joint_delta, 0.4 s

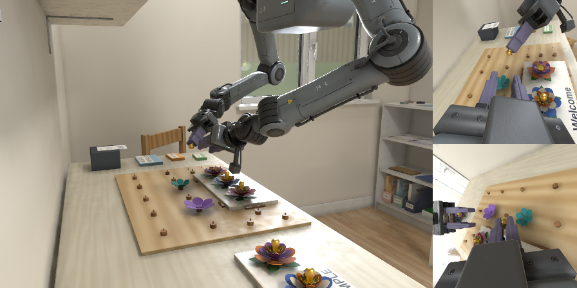R joints -32 21 -9 110 -32 -7 35, 324 -98 150, 59 68 -44, 47 -73 -49, 9. L joints 5 46 -59 104 -15 9 -4, 319 26 161, 27 -89 -36, -91 -12 -39, 29. Torso joints 715. Base. Camera 657 1015 381, -34 -92 -20, -94 35 -1

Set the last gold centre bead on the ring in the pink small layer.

R717542406314270743545491 L620488442348412840302500 B500500500
